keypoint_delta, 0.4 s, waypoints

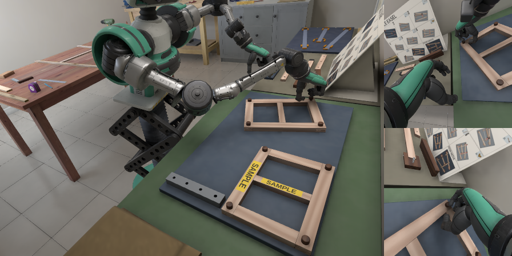R 379 477 800, 2 100 0, 95 -2 30, 13, tips 17 27 107, 18 66 105, 6 43 74, -10 40 64, -22 40 58. L 240 425 973, -3 98 -18, -98 1 21, 64, tips 15 -7 124, 24 -86 125, 7 -86 125, -10 -41 66, -21 -39 60. Base. Camera 519, -8 56 82, 99 13 0

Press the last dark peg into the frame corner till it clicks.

R501528498489499496498501499t500500500i499502504m500500500r500500501l501500502 L501500499504501499495501502t501501500i500500500m500500500r500500500l500500499 B500500500
